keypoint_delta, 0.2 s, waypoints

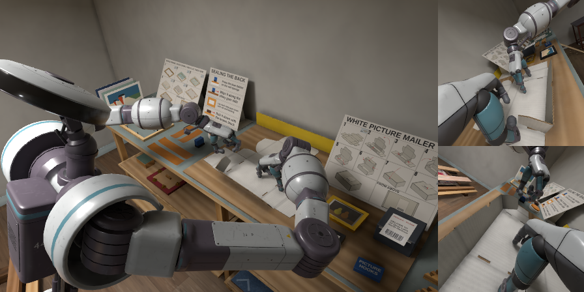R 140 909 1022, 1 100 2, -62 -1 78, 70, tips 18 -5 153, 21 118 155, 8 54 93. L -28 830 1149, 23 97 -4, -95 24 22, 20, tips 24 -30 133, 25 -87 135, 8 -55 93. Base. Camera 938, -5 57 82, 100 9 0

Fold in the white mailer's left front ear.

R507525494480503519499496495t506506501i500500500m500500500 L503501502505499499496501502t501500500i500500501m500500500 B500500500
